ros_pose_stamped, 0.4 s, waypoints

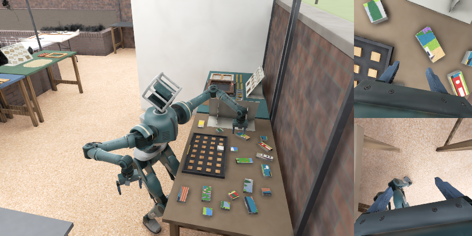R 197 -476 918, -1 1 -100, -50 -87 0, 110. L 435 465 908, -8 13 -99, 87 49 -1, 70. Base. Camera 1043 -1102 1983, -53 68 -50, 79 61 -1
right_pose: {position: {x: 0.1972, y: -0.4759, z: 0.9178}, orientation: {x: -0.966, y: 0.259, z: 0.005, w: 0.003}}
right_gripper: {position: 0.1100}
left_pose: {position: {x: 0.4351, y: 0.4655, z: 0.9079}, orientation: {x: -0.505, y: -0.860, z: -0.037, w: 0.069}}
left_gripper: {position: 0.0698}
base: {forward: 0.0000, left: 0.0000, turn_left: 0.000}

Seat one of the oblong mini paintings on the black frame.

right_pose: {position: {x: 0.1973, y: -0.4759, z: 0.9178}, orientation: {x: -0.966, y: 0.259, z: 0.005, w: 0.003}}
left_pose: {position: {x: 0.4542, y: 0.5398, z: 0.8986}, orientation: {x: -0.182, y: -0.977, z: -0.021, w: 0.112}}
base: {forward: -0.0001, left: 0.0000, turn_left: 0.000}
